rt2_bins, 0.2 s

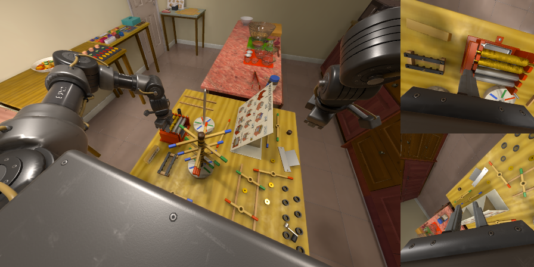R 547 -222 419, 41 -29 -86, -81 32 -49, 26. L 490 385 135, 0 0 -100, 100 6 0, 0. Base. Head 22 54. Camera 118 28 759, 55 22 -81, 37 -93 0

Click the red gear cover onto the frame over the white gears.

0 128 128 128 128 128 128 195 128 128 128 126 128 128 255 128 128 128 128 128
